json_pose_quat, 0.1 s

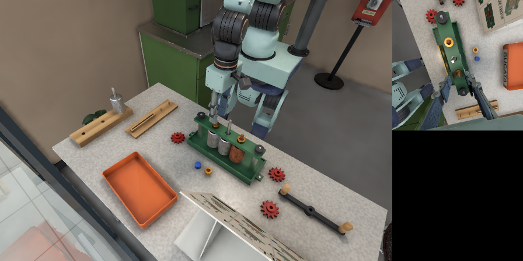R 398 46 191, 1 0 -100, 100 -5 1, 40. Base. Camera 857 280 671, -55 -38 -75, -60 80 2
{"arm": {"position": [0.398, 0.046, 0.191], "rotation": [0.003, 0.725, 0.688, 0.002], "gripper": 0.040}, "base": [0.000, 0.000, 0.000]}

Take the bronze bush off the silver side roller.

{"arm": {"position": [0.398, 0.046, 0.187]}}
